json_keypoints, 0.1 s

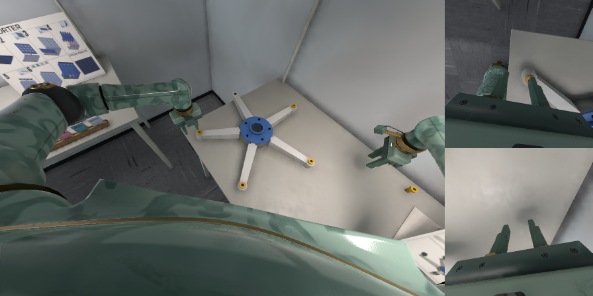R 454 -532 66, 0 -2 -100, 94 -35 1, 39. L 461 221 68, 0 -1 -100, 63 -78 1, 42. Base. Camera 115 12 616, 45 9 -89, 19 -98 0
{"right": {"points": [454.3, -530.2, 186.4, 426.4, -522.0, 66.3, 481.8, -542.7, 66.6]}, "left": {"points": [461.2, 222.1, 187.8, 480.7, 197.1, 68.1, 441.7, 245.0, 67.6]}, "base": [0.0, 0.0, 0.000]}

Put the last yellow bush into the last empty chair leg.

{"right": {"points": [429.1, -558.6, 188.9, 400.5, -566.4, 68.9, 457.8, -581.1, 70.8]}, "left": {"points": [461.1, 222.1, 187.7, 480.7, 197.1, 68.0, 441.7, 245.0, 67.5]}, "base": [0.2, 0.1, 0.000]}
